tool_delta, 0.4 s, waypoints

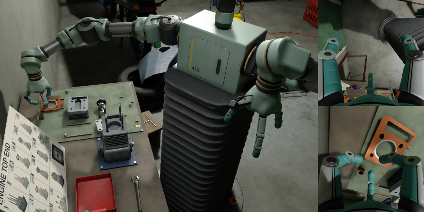R -524 931 1133, 0 100 0, 99 0 13, 42, tips 0 -29 132, 25 14 132, -25 15 132. L 282 585 615, 0 100 0, -78 0 63, 142, tips 0 82 147, 71 -41 147, -71 -41 147. Base. Camera 971, 2 63 77, 100 -3 0

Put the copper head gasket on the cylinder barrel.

R499499534500501500500t500500500i500500500m500500500 L500500500 B500500500
